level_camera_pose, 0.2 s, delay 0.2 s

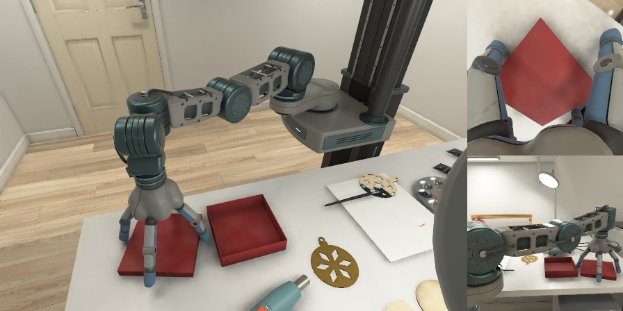R -163 506 379, 0 100 -5, 100 0 -2, 160, tips 0 -94 157, 113 0 147, 0 94 157, -114 0 147. Camera 1287, -1 59 80, 100 1 0
R459626345500600495600500498160t500500500i500500500m500500500r500500500

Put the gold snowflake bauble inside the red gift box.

R459622345i509500492r490500492
